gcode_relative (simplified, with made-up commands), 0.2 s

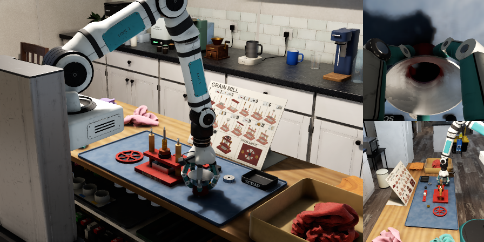R 476 -156 45, 0 1 -100, 86 52 0, 53, tips 0 -32 147, 32 -10 146, 21 29 146, -21 29 147, -32 -10 146. Base. Camera -710 -1021 804, 73 59 -34, 63 -78 0

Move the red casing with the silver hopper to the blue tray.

G91 G1 X-0.6 Y-0.2 Z-3.9 A0.0 B0.0 C0.0 S47.9
M100 (thumb) 0.0 -8.1 2.4
M100 (index) 9.5 -3.5 3.5
M100 (middle) 6.1 8.7 3.5
M100 (ring) -6.4 8.6 3.5
M100 (little) -9.6 -2.9 3.3
